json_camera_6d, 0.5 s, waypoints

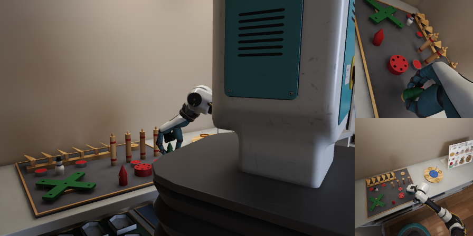R -26 119 988, 0 98 20, -97 -5 23, 19, tips 15 29 124, 24 62 125, 6 63 126, -10 41 58, -22 41 52. Base. Camera 1205, 0 -98 -20
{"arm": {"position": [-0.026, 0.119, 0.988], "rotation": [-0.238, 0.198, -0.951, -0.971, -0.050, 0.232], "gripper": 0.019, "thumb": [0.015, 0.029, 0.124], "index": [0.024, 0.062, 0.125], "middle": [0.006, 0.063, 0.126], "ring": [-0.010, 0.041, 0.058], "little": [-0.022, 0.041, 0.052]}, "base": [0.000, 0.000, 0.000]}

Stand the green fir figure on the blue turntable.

{"arm": {"position": [-0.006, 0.031, 1.072], "rotation": [-0.172, 0.198, -0.965, -0.985, -0.034, 0.168], "gripper": 0.004, "thumb": [0.016, 0.038, 0.122], "index": [0.023, 0.059, 0.125], "middle": [0.006, 0.059, 0.124], "ring": [-0.011, 0.043, 0.057], "little": [-0.021, 0.041, 0.052]}, "base": [0.000, 0.000, 0.001]}
